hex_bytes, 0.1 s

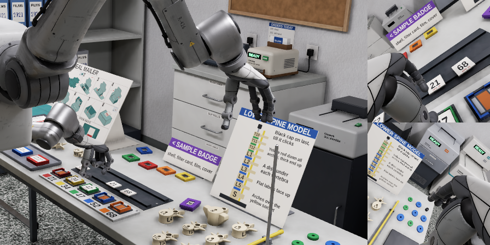R 153 381 1308, 0 100 0, 77 0 64, 104, tips 9 -10 133, 25 112 135, 7 113 135, -11 113 131. L -243 726 1777, 4 100 -2, -75 2 -66, 22, tips 15 -24 123, 17 -77 123, 7 -47 79, -11 -43 70. Base. Camera 782, 1 29 96, 100 -5 0

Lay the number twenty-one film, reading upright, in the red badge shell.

80080080080080080000080080080080080080080080080080080080081D7428087ED7E1800C98800800800800800800800800800800800800800800800
